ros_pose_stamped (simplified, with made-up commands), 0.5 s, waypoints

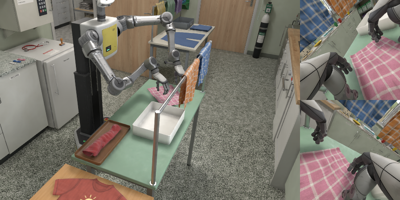R 602 -55 897, 2 -1 -100, 96 -29 3, 56, tips 13 15 134, 25 87 135, 7 87 135, -12 87 132. L 678 114 897, 2 -1 -100, -78 62 -2, 56, tips 13 -15 134, 25 -86 135, 7 -87 136, -12 -88 131. Base. Camera 1157 -1700 1847, -32 80 -51, 92 39 4
right_pose: {position: {x: 0.6017, y: -0.0554, z: 0.8970}, orientation: {x: 0.804, y: 0.594, z: 0.008, w: 0.010}}
right_gripper: {position: 0.0558}
right_thumb: {thumb_x: 0.0127, thumb_y: 0.0149, thumb_z: 0.1338}
right_index: {index_x: 0.0250, index_y: 0.0867, index_z: 0.1354}
right_middle: {middle_x: 0.0065, middle_y: 0.0871, middle_z: 0.1355}
right_ring: {ring_x: -0.0117, ring_y: 0.0869, ring_z: 0.1317}
left_pose: {position: {x: 0.6785, y: 0.1141, z: 0.8966}, orientation: {x: -0.433, y: 0.901, z: -0.008, w: 0.009}}
left_gripper: {position: 0.0555}
left_thumb: {thumb_x: 0.0127, thumb_y: -0.0149, thumb_z: 0.1340}
left_index: {index_x: 0.0246, index_y: -0.0865, index_z: 0.1351}
left_middle: {middle_x: 0.0066, middle_y: -0.0868, middle_z: 0.1355}
left_ring: {ring_x: -0.0116, ring_y: -0.0877, ring_z: 0.1309}
base: {forward: 0.0000, left: 0.0000, turn_left: 0.000}

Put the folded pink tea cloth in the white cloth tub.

right_pose: {position: {x: 0.5735, y: -0.0350, z: 0.8846}, orientation: {x: 0.879, y: 0.477, z: 0.003, w: 0.012}}
right_thumb: {thumb_x: 0.0127, thumb_y: 0.0145, thumb_z: 0.1337}
right_index: {index_x: 0.0251, index_y: 0.0871, index_z: 0.1351}
right_middle: {middle_x: 0.0060, middle_y: 0.0865, middle_z: 0.1351}
right_ring: {ring_x: -0.0116, ring_y: 0.0870, ring_z: 0.1317}
left_pose: {position: {x: 0.6887, y: 0.0799, z: 0.8848}, orientation: {x: -0.284, y: 0.959, z: -0.011, w: 0.008}}
left_gripper: {position: 0.0556}
left_thumb: {thumb_x: 0.0127, thumb_y: -0.0145, thumb_z: 0.1340}
left_index: {index_x: 0.0250, index_y: -0.0867, index_z: 0.1354}
base: {forward: -0.0002, left: 0.0000, turn_left: 0.000}
